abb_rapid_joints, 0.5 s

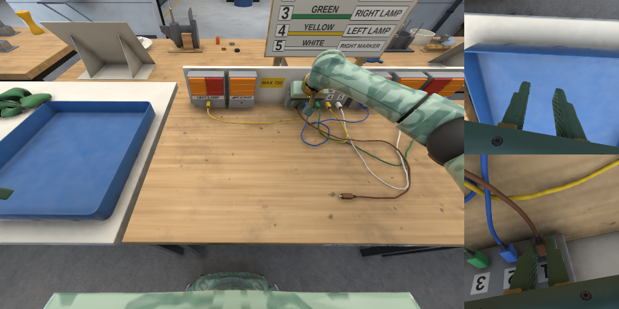R joints 89 35 -77 74 81 -81 65, 720 -249 44, 50 -1 -86, 2 100 -1, 13. L joints 121 111 -91 130 134 -119 49, 324 471 127, 15 -3 -99, 19 98 0, 30. Torso joints 223. Base. Head 0 53. Camera 192 0 427, 60 0 -80, 0 -100 0
T_ROB_R: MoveAbsJ [89.3,35.1,-76.5,73.9,80.8,-81.0,64.7], vmax, fine, tool0;
T_ROB_R: g_MoveTo 12.7;
T_ROB_L: MoveAbsJ [120.7,111.1,-91.4,129.9,134.2,-119.2,48.5], vmax, fine, tool0;
T_ROB_L: g_MoveTo 29.7;
Set_torso [223.1];
Set_base [0.0,0.0,0.0];
Set_head [-0.1,53.3];

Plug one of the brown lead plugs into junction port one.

T_ROB_R: MoveAbsJ [89.2,35.2,-76.5,73.9,80.8,-80.9,64.7], vmax, fine, tool0;
T_ROB_R: g_MoveTo 35.5;
T_ROB_L: MoveAbsJ [120.7,111.1,-91.4,129.8,134.1,-119.2,48.5], vmax, fine, tool0;
Set_base [-0.3,0.0,0.0];
